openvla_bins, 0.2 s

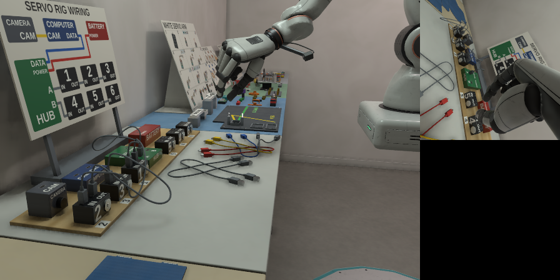R 45 -141 1071, -48 79 40, -74 -11 -67, 3, tips 29 46 177, 30 88 178, 8 53 98, -14 52 85, -30 52 79. Base. Camera 344, 1 -96 -28

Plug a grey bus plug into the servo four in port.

125 138 108 127 123 135 6 128 128 128 128 128 128 128 128 128 128 128 128 128 128 128 128 128 128
